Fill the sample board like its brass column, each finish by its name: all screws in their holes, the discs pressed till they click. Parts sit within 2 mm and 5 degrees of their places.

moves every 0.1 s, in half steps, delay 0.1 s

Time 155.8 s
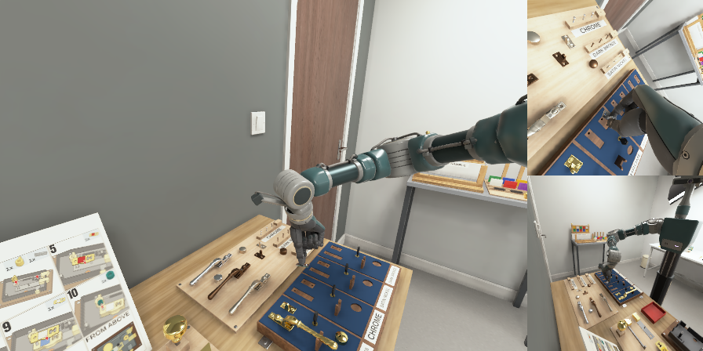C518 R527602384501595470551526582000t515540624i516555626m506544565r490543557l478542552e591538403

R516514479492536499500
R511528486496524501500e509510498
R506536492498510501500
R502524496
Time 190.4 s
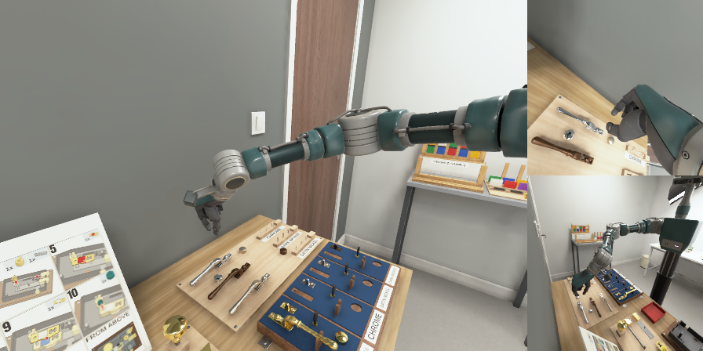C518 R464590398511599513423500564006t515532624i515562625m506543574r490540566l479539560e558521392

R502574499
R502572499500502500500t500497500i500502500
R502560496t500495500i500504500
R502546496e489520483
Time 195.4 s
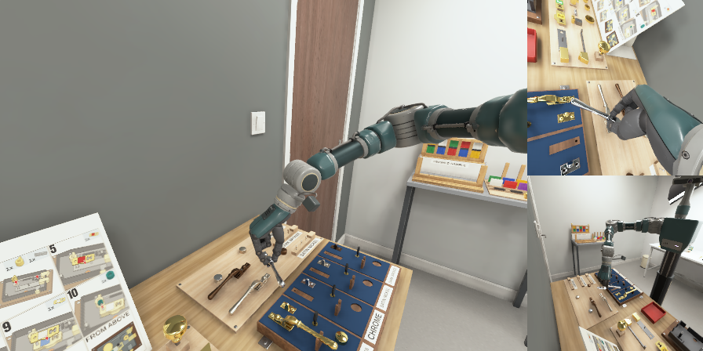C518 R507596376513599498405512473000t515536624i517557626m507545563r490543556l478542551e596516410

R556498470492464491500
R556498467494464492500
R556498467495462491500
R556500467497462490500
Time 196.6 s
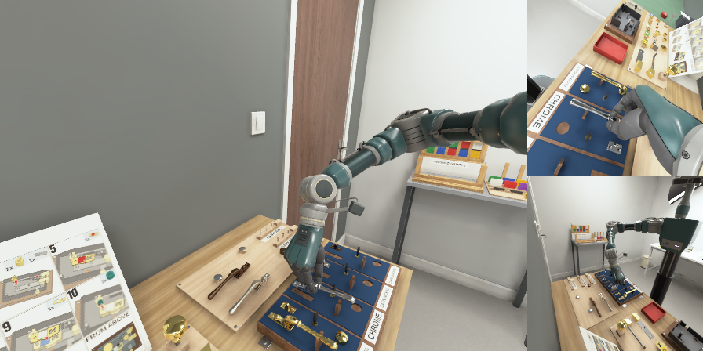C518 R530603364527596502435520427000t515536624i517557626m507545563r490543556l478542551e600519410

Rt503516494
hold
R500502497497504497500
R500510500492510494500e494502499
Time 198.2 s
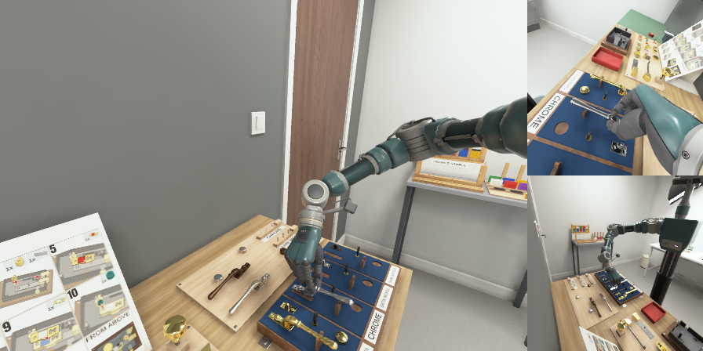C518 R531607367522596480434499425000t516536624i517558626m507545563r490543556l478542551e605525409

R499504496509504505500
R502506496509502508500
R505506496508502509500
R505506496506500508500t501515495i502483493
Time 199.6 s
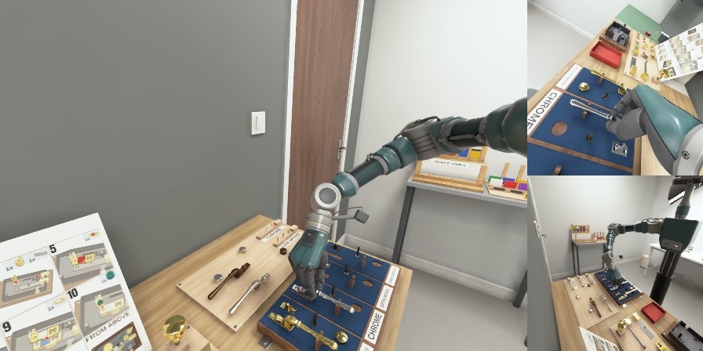C518 R531609366514598487432500427004t516533625i516559626m507545563r490543556l478542551e608524409

Rt500497499i500502499
Rt499493500i499507500m500498503r500500503l500499503
Rt499495500i499507500m500497505r500499504
Ri499504500m500499507r500498507l501498506
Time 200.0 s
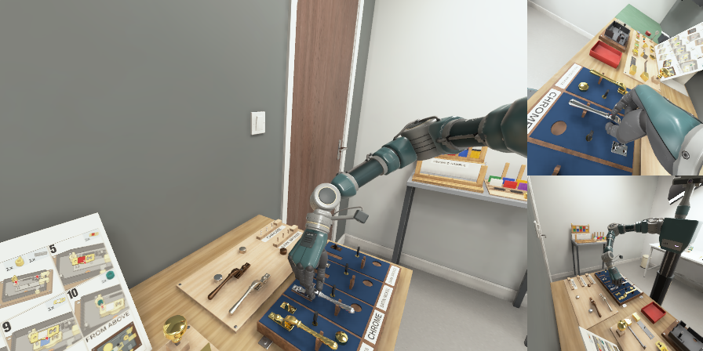C518 R531609366514598487432500427011t515528624i515566626m507543566r490542558l478541553e608524409

Rl500499503
Ri500499500m500500504r499500504
Rm500500502r500500502l500500502
Rm500500502r500500502
Rm499500502
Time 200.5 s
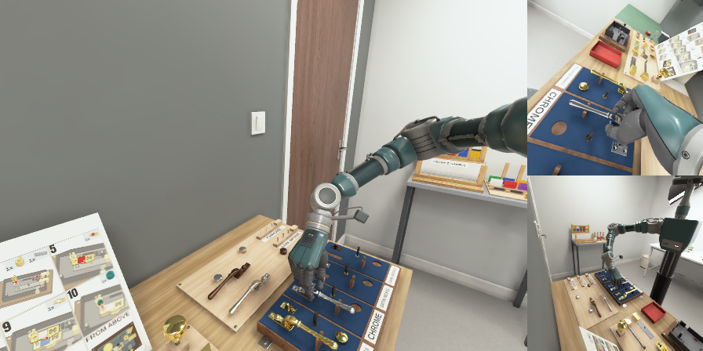C518 R531609366514598487432500427012t515527624i515566625m507543572r490541565l478540558e608524409

Rm499500502r500500501l501500502
Rm500501502
hold
R503502497m500501501
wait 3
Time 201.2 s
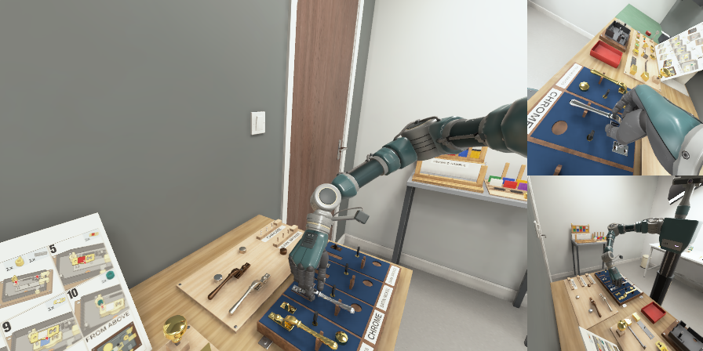C518 R531609366514598487432500427012t515527624i515566625m506543574r490541566l479540559e609525409

R500482497i500501500
R497466497501502502500
R489462499503514503500e511478504
R481470502505526503500e511478504
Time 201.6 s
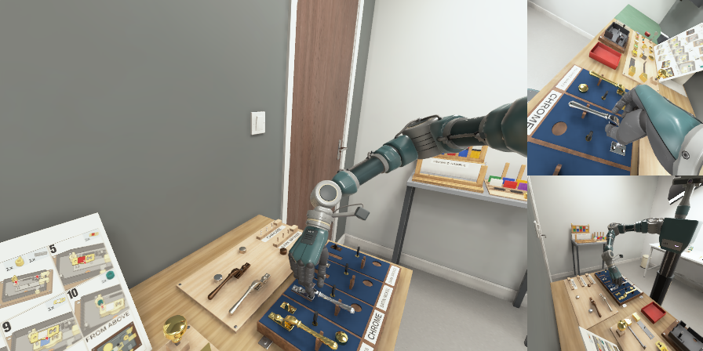C518 R531605366513598487431500428013t515527624i515567625m506543574r490541566l479540559e610522410

R473482504507534505500e505482503
R471494506507538505500
R470498504507538505500
R471498503508538504500
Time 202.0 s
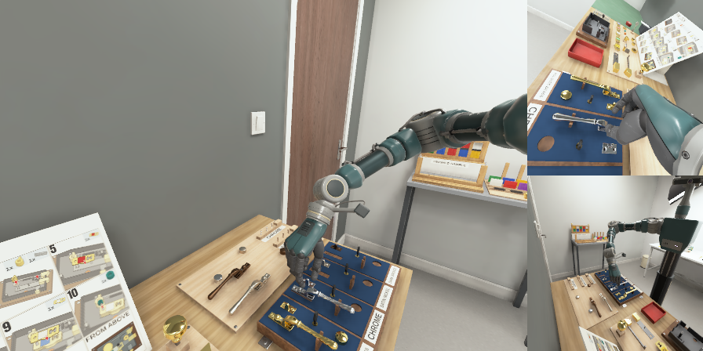C518 R525602368507599489415500447013t515527624i515567625m506543574r490541566l479540559e610519410

R471498503509538505500
R471498503509538505500
R470500504508538504500
R468500503510538502500
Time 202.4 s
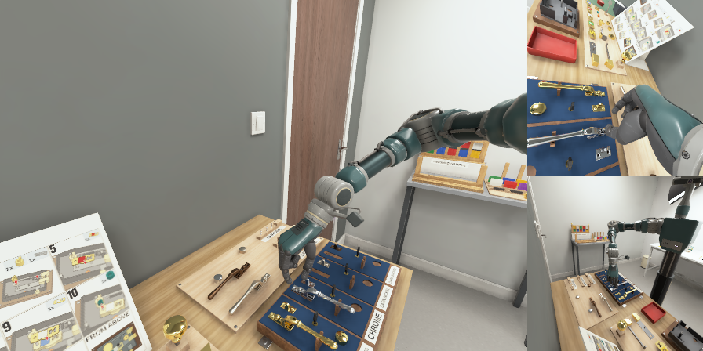C518 R519602370502600494404500472013t515527624i515567625m506543574r490541566l479540559e609521410

R467500504508538501500
R468498505510538502500
R468498505510538502500
R470498504510538500500
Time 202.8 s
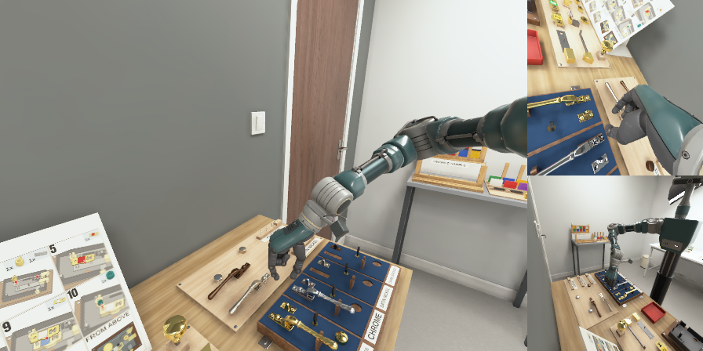C518 R512602371500600500400500499013t515527624i515567625m506543574r490541566l479540559e604527408

R470498504509538498500
R467498504510538500500e453522487
R467500504510538500500e446518485
R468500505510538497500
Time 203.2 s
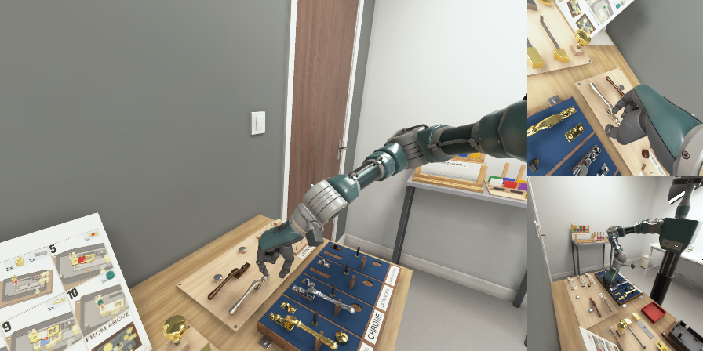C518 R505602373501600506404499527013t515527624i515567625m506543574r490541566l479540559e594532406

R470500504509538495500
R470500504509538495500
R467506504509538495500
R470514504509536495500
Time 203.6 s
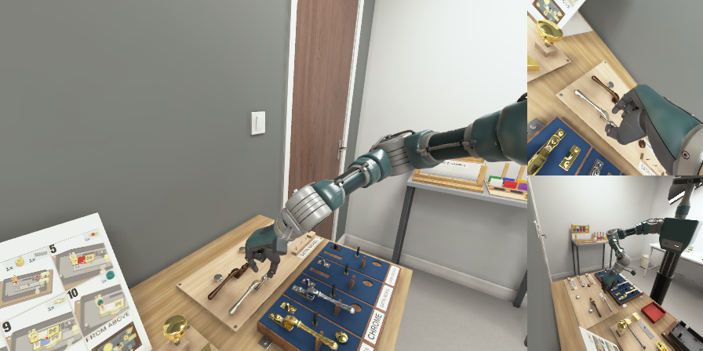C518 R498602375507599511415500553013t515527624i515567625m506543574r490541566l479540559e582536401

R477526503506526498500
R487532500504514499500
R497524500502506499500
hold
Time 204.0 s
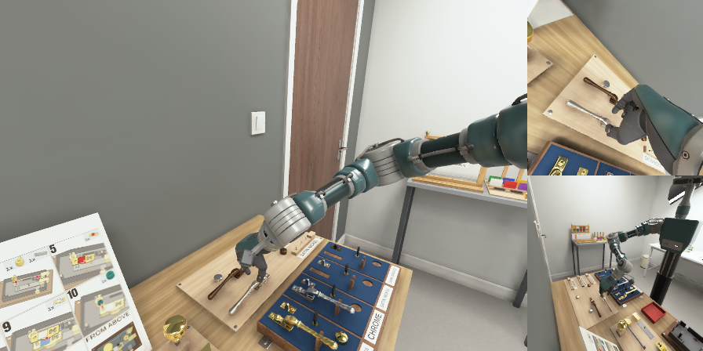C518 R494608376511599513425500566013t515527624i515567625m506543574r490541566l479540559e576541396

hold
hold
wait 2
R497498497
hold
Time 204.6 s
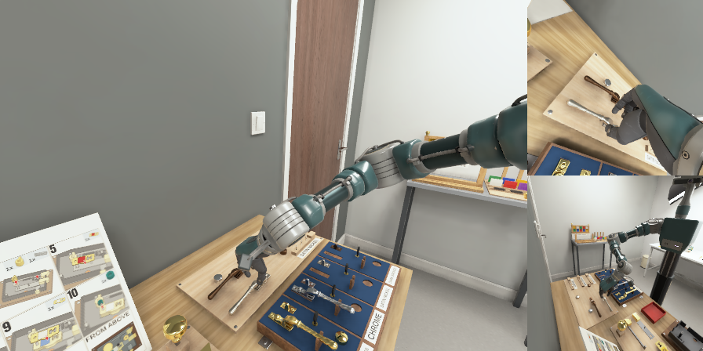C518 R494608376511599513425500566013t515527624i515567625m506543574r490541566l479540559e576541396

R500498497
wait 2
R500512497
R500526497e495506494
R500530497500502500500e495508494
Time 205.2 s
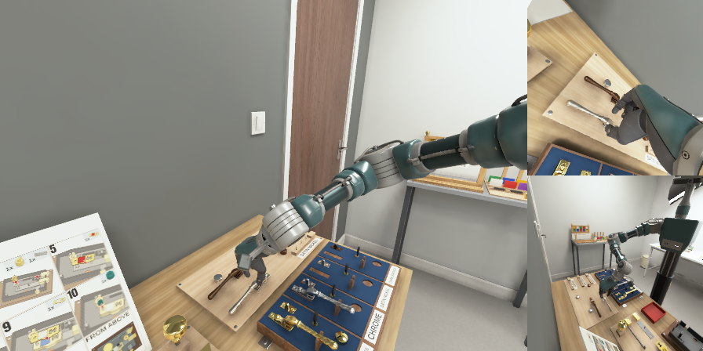C518 R494610376511599513425500566013t515527624i515567625m506543574r490541566l479540559e576541396

R500522497
R503514497
hold
hold
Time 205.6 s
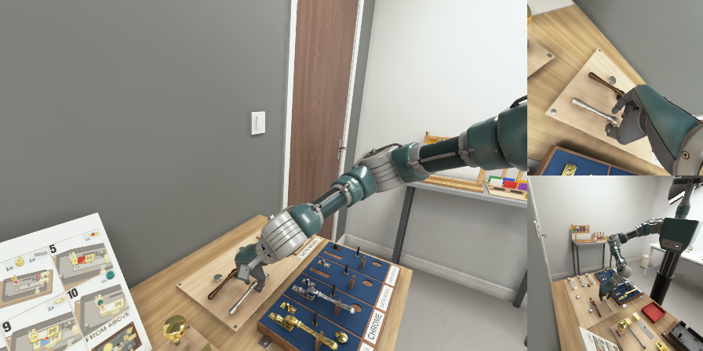C518 R494614376511599513426500567013t515527624i515567625m506543574r490541566l479540559e575543395

R500498497t500502500i500497500
Rt500504500i500495500
Ri500495500
Rt500503500i500494500
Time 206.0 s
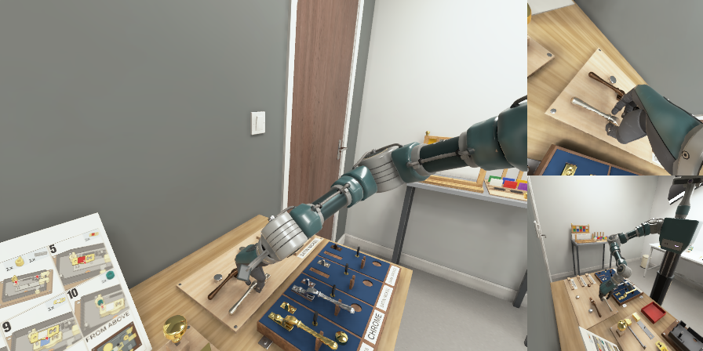C518 R494614376511599513426500567008t515531624i515563626m506543574r490541566l479540559e575543395

Rt500503500i501495500
Rt500503500i501494500
Rt500503500i501494500
Rt500503500i500499499
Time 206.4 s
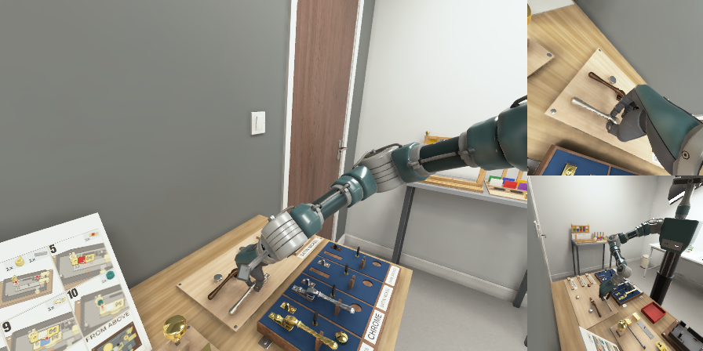C518 R493614376511599513426500567003t515533624i516558626m506543574r490541566l479540559e575543395

Rt500503499i500495498
Rt500510497i501490496m500500497r500500498l500500498
Rt501515495i502484494r500500497
Ri503484494m500500497l501500497
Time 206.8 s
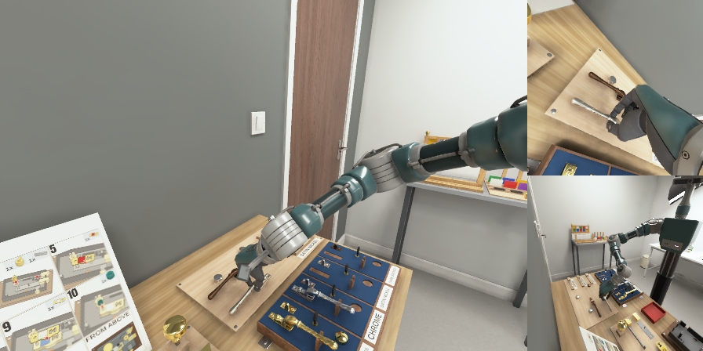C518 R494614376511599513426500567001t515534624i516556625m506544572r490541564l479540558e575543395

Rt502515495m500500497r500500497
Rm500500497r500500497l501501498
Rm500500497l500500498
Rm500500497r500500497l500500498
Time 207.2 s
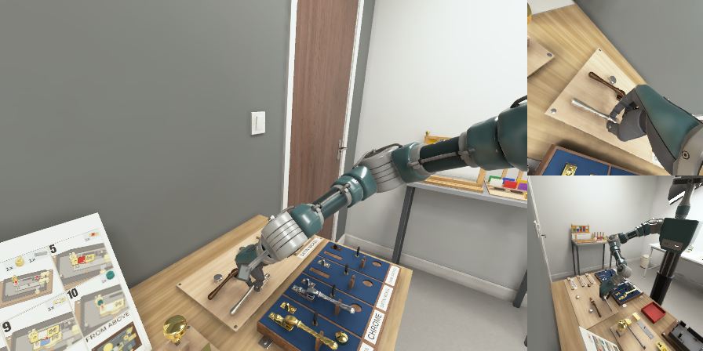C518 R494614376511599513426500567001t515534624i517556625m506544568r490541560l479540555e575543395

hold
R500496497m500500497r500501497l500501498
R500484497
R502468499m500500497l500501498
R506448501500496500500m500501498r499501498
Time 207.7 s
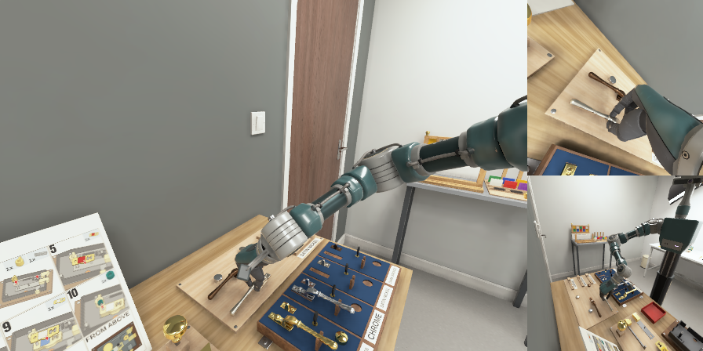C518 R493612376511599513426500567001t515534624i517556625m506544565r490541557l479541552e576542396

R513434500498490501500
R524432501496480501500e539458535
R538442502493470501500e559454540
R545462505490464500500e569460537
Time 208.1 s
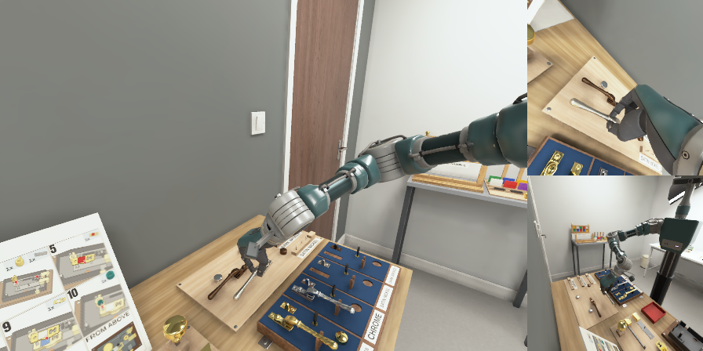C518 R497600377509599512419501559001t515534624i517556625m506545563r490542556l478541551e583534402

R545480505489464499500
R543494506489464499500
R543496506489462499500
R545498505490462498500
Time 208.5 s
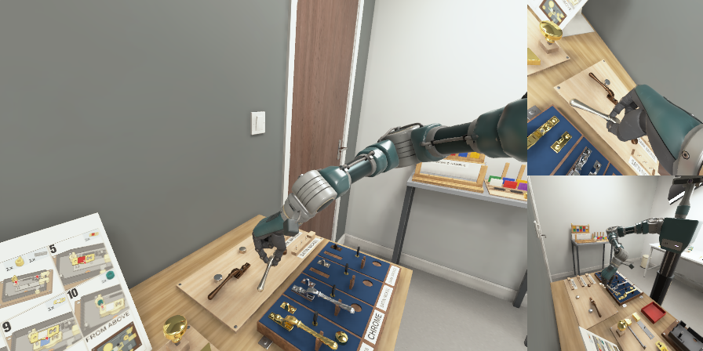C518 R506596378507600506406505535001t515534624i517556625m506545563r490542556l478541551e598528408

R543498506490464498500
R543500506489464496500
R543498506491464495500
R543498506491462495500
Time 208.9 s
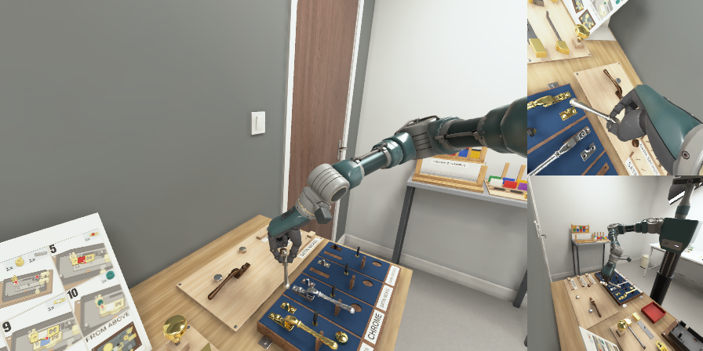C518 R516597380509600501401508508001t515534624i517556625m506545563r490542556l478541551e610523410

R542498504491462495500
R543498506492464494500
R542498504493464495500
R544500503494462492500
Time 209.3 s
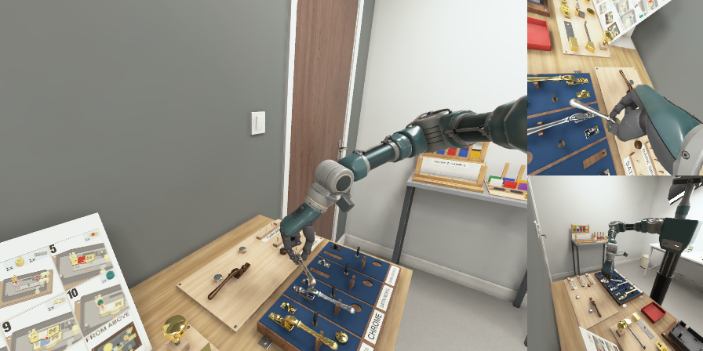C518 R525596381513599498403512481001t515534624i517556625m506545563r490542556l478541551e617518410

R544500503494462492500
R542498504494462492500
R542498504495462491500
R542498504495462491500t503515495i502486495m500500499r500501500l500501499
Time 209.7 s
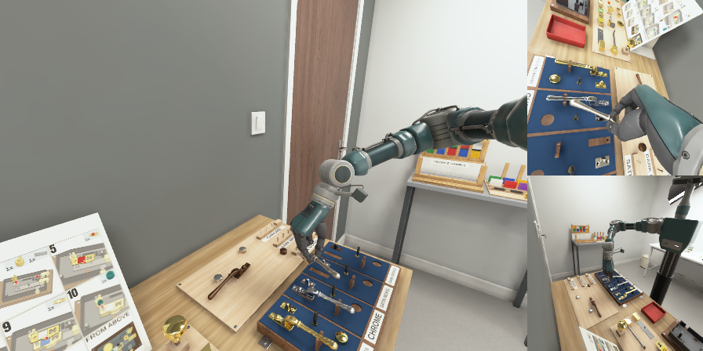C518 R534597382518598498412515454001t515534624i517556625m506545563r490542556l478541551e621517410

R544500503497462490500
R544506503497464490500e500498500
R540514501497466490500e493500501
R526528500498476494500e490508500
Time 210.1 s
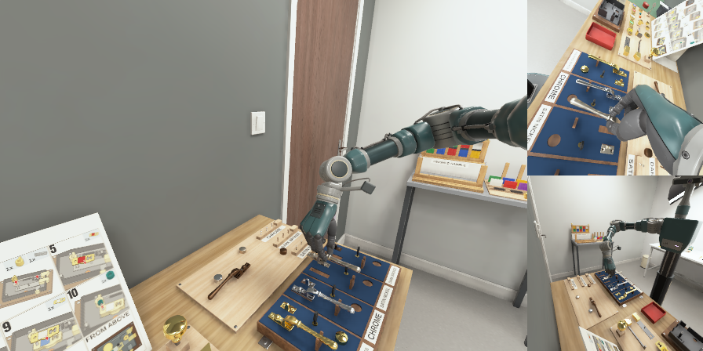C518 R543598384525597501429519432001t516535624i517556626m506545563r490543556l478542551e621517410

R512534498499488496500e487512500
R506524498e490506500
R502508496
R500500497
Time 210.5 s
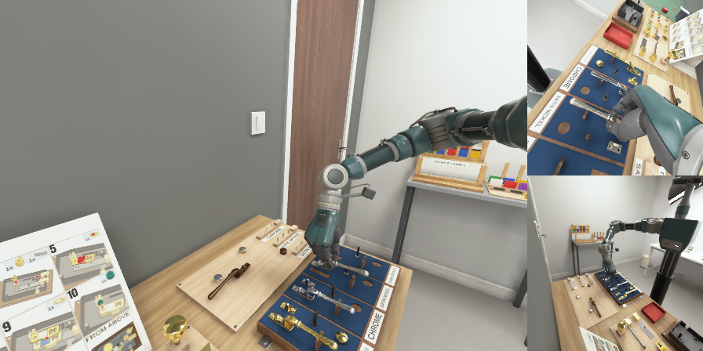C518 R546603384528596502435520427001t516535624i517556626m506545563r490543556l478542551e619518410

hold
hold
R499506498497504500500
R497516500493508498500
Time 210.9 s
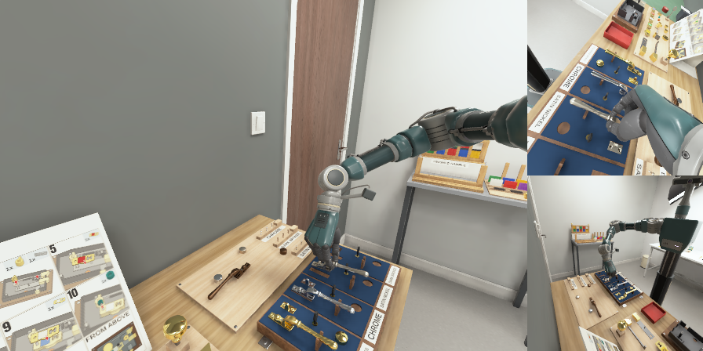C518 R546604384528596502435520427001t516535624i517556626m506545563r490543556l478542551e619518410

R497516500492508494500
R499510498492504491500
R499504496495494494500
R499500496496486498500
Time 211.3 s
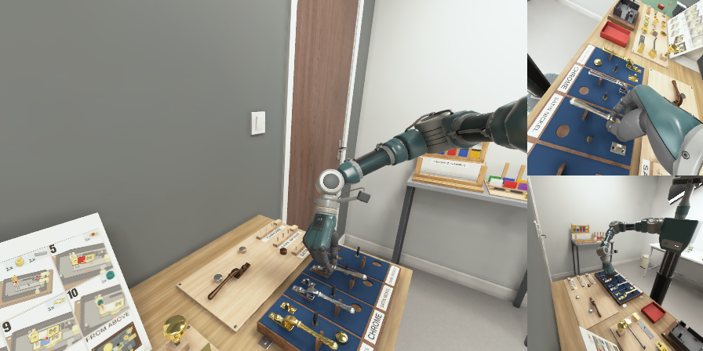C518 R545607384532595495433519428001t516535624i517556626m506545563r490543556l478542551e616521410

R502498499494486502500
R503498503488490507500
R505498506480496514500
R506500511477504516500
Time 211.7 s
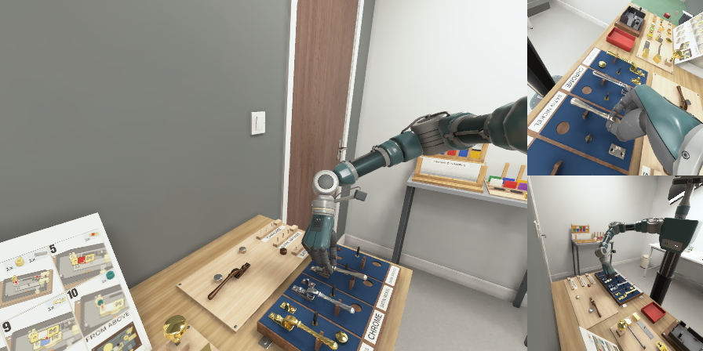C518 R545607385529595492439512421001t517535624i517556626m506545563r490543556l478542551e616522409

R503500510485510513500
R499502506495510509500
R497502500502508506500
R500502497507504505500
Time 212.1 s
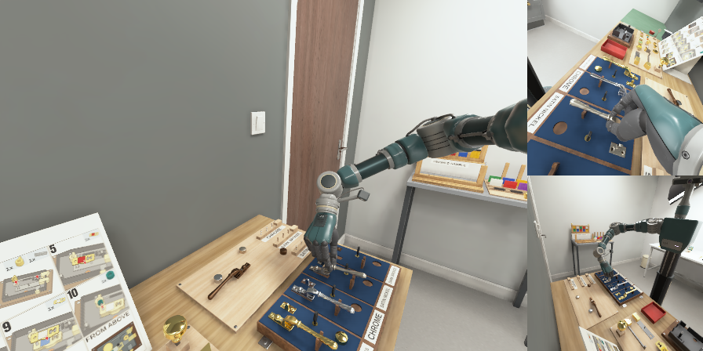C518 R545607386520596481434499424001t517535624i517556626m506545563r490543556l478542551e620523409

R502504496509502508500
R503506495510502510500
R505506496508500509500
R505504496506500508500
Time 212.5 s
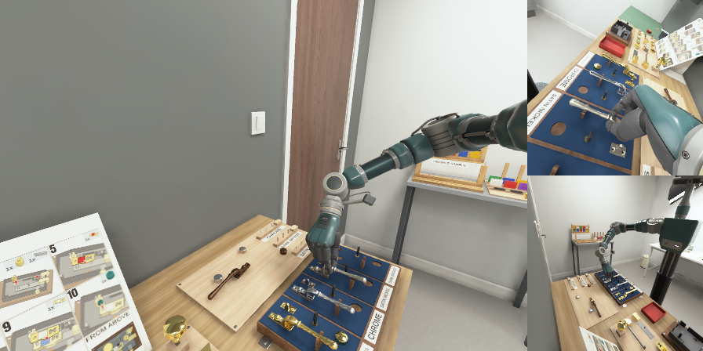C518 R546608386515598487433500426001t517535624i517556626m506545563r490543556l478542551e623522409

R502502496
hold
R500500497
hold
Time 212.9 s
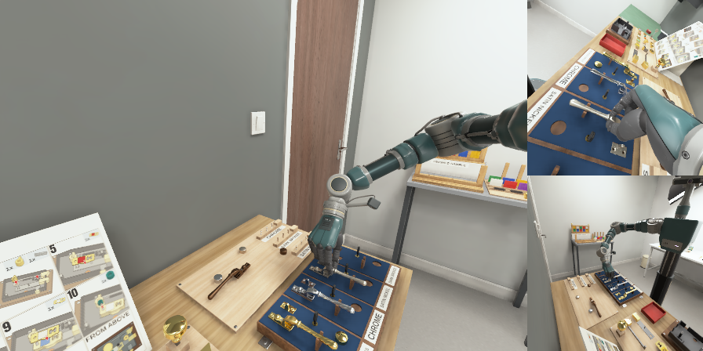C518 R546609386512599488433499426001t517535624i517556626m506545563r490543556l478542551e624521408

Rt501511497i501489496
Rt500504499i500496499
Rt500499500i500501500
Rt500499500
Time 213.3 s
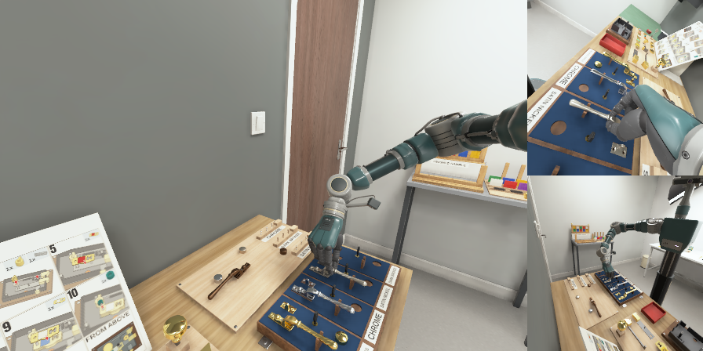C518 R546609386512599488433499426003t517533624i517557626m506545563r490543556l478542551e624521408

Rt500498500i500502500
R500500497t500498500i500502500
Rt500494500i499507500m500500502r500499501l500499501
Rt499495500i499507499r500498504l501497503
Rt499497500m500499507r500499504l500499504
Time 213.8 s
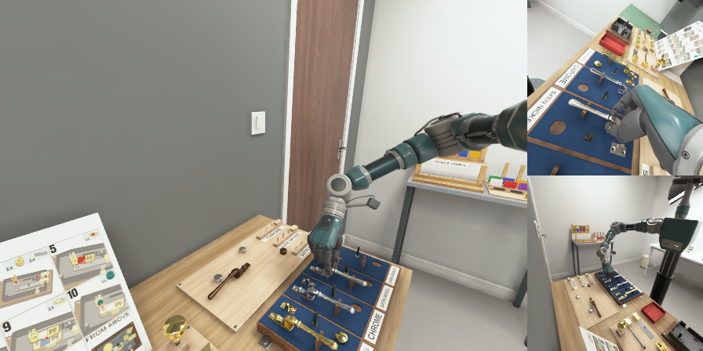C518 R546609386512599489433499426010t517529624i517562626m506545564r490542557l478542551e624521409

Rt499500500i499502500m500499504r500499507l501498504
Rm500499507l501499505
Rm500500505r500499505
Rm500500505r500500502
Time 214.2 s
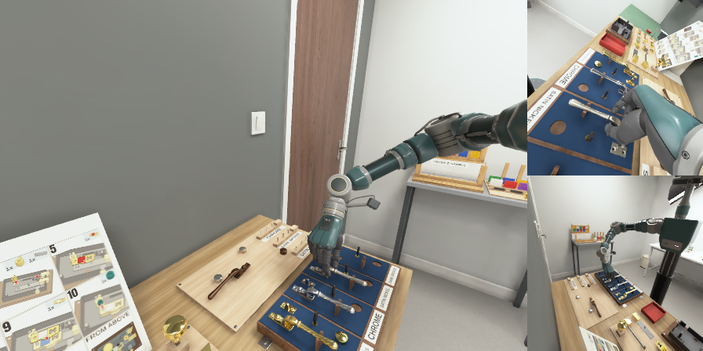C518 R546609386512599488433499426012t516528624i516566626m506543570r490540564l479539557e624521409

Rr500500502l500500502
Rr500500501
R500496497t499499500i499501500
R500482497
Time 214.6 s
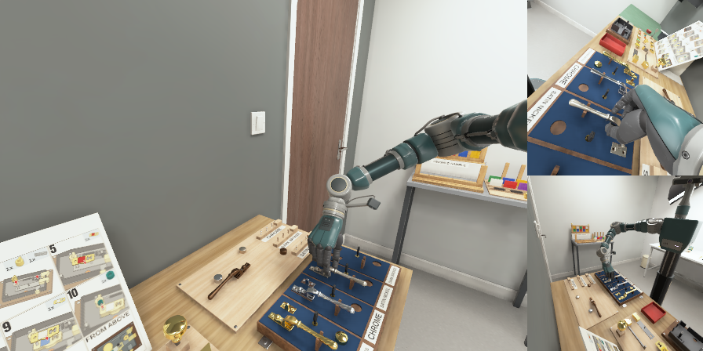C518 R546609386512599488433499426012t515528624i515566626m506543574r490540566l479539559e624521408

R496468498501502502500
R480464498503514503500
R465468498504526505500
R451480496507534505500
